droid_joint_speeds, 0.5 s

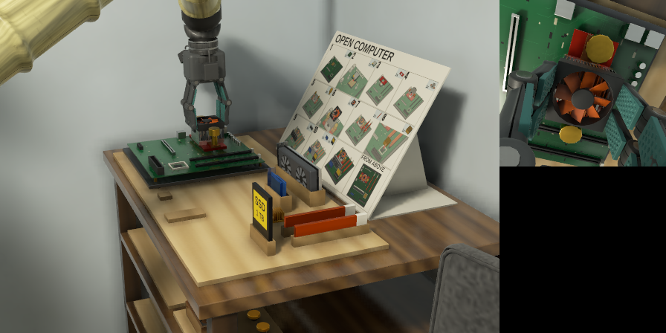R joints 121 9 41 77 -46 -62 -20, 871 -4 97, 2 0 -100, 89 -46 2, 59. Torso joints 589. Camera -215 -1078 544, 71 62 -35, 66 -76 -1

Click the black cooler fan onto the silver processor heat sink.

[0.03, 0.00, 0.00, 0.01, 0.02, -0.01, 0.00, 0.56, -0.001]
